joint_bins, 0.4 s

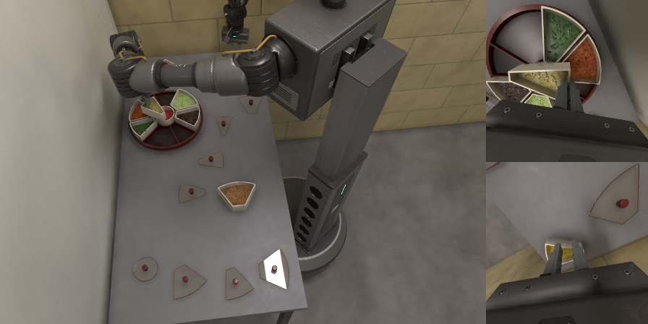R joints 88 5 -128 78 -52 5 39, 547 -104 94, 0 1 -100, 81 59 1, 20. L joints 75 38 -93 72 -75 -8 38, 571 356 116, 0 0 -100, 100 8 0, 3. Torso joints 915. Base. Camera -432 796 1257, 39 -38 -84, -70 -72 0

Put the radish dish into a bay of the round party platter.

128 127 128 126 128 129 127 46 128 128 128 127 128 128 127 0 128 123 128 104
